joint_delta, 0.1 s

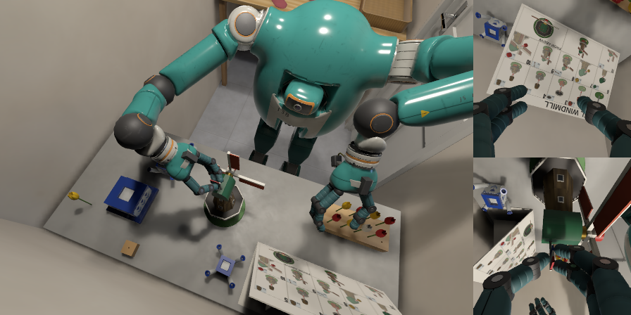R joints 61 49 -16 90 101 -100 -141, 484 -155 268, -7 66 -75, -99 -14 -4, 4, tips 0 -12 145, 12 11 146, -12 8 147. L joints 144 58 -118 120 84 -63 20, 495 145 325, 61 13 -78, -33 94 -10, 63, tips 0 41 145, 12 -40 147, -12 -40 147. Torso joints 480. Base. Camera 673 -42 832, -44 -13 -89, -34 94 3

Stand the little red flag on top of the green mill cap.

R500500500500500500500514t500493500i500506500m500509499 L500500500500500500500501t500500500i500500500m500500500 B500500500
